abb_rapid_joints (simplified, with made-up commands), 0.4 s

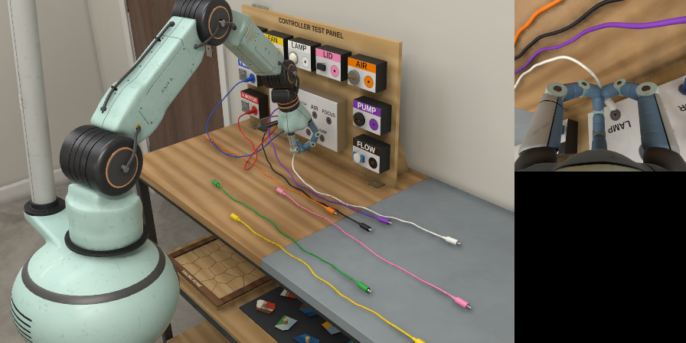R joints -15 46 81 -13 32 -3, 629 151 68, 28 -2 -96, 85 46 24, 0, tips 0 -6 132, 8 6 132, -8 1 132. Torso joints 290. Base. Camera -428 -1063 828, 53 72 -45, 79 -62 -7
MoveAbsJ [-15.1,45.6,80.6,-13.1,31.9,-2.6], v10, fine, tool0;
g_MoveTo 0.0;
Set_thumb [0.0,-5.9,132.3];
Set_index [7.8,5.7,131.8];
Set_middle [-7.9,1.3,131.6];
Set_torso [290.2];
Set_base [0.0,0.0,0.0];

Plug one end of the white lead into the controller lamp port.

MoveAbsJ [-14.0,46.2,78.6,-10.6,32.4,-6.2], v40, fine, tool0;
Set_thumb [0.0,2.5,125.6];
Set_index [-3.4,-2.1,123.3];
Set_middle [4.4,-2.6,123.1];
Set_base [0.0,-0.1,0.0];
